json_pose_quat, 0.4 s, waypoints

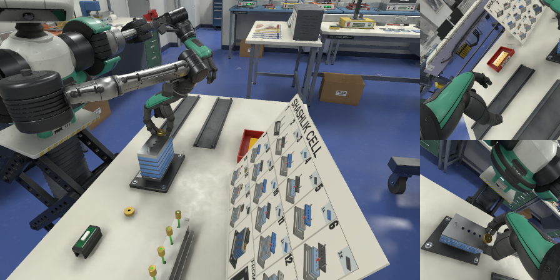R 417 22 120, 0 0 -100, -100 -1 0, 28, tips 15 25 124, 23 69 126, 6 68 125, -10 40 66, -22 39 60. L 415 322 182, 0 0 -100, -98 21 0, 77, tips 15 -1 124, 24 -93 125, 7 -93 126, -10 -40 66, -22 -39 59. Base. Camera 777 -516 496, -30 78 -54, 93 36 0
{"right": {"position": [0.417, 0.022, 0.120], "rotation": [0.001, -0.711, 0.703, -0.001], "gripper": 0.028, "thumb": [0.015, 0.025, 0.124], "index": [0.023, 0.069, 0.126], "middle": [0.006, 0.068, 0.125], "ring": [-0.010, 0.040, 0.066], "little": [-0.022, 0.039, 0.060]}, "left": {"position": [0.415, 0.322, 0.182], "rotation": [0.003, 0.628, -0.778, 0.001], "gripper": 0.077, "thumb": [0.015, -0.001, 0.124], "index": [0.024, -0.093, 0.125], "middle": [0.007, -0.093, 0.126], "ring": [-0.010, -0.040, 0.066], "little": [-0.022, -0.039, 0.059]}, "base": [0.000, 0.000, 0.000]}

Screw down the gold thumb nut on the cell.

{"right": {"position": [0.417, 0.021, 0.120], "rotation": [0.001, -0.702, 0.712, -0.001], "gripper": 0.017, "thumb": [0.015, 0.030, 0.124], "index": [0.023, 0.061, 0.126], "middle": [0.006, 0.064, 0.125], "little": [-0.021, 0.039, 0.060]}, "left": {"position": [0.414, 0.321, 0.183], "thumb": [0.015, 0.000, 0.124], "ring": [-0.010, -0.041, 0.065], "little": [-0.021, -0.039, 0.059]}, "base": [0.000, 0.000, -0.001]}
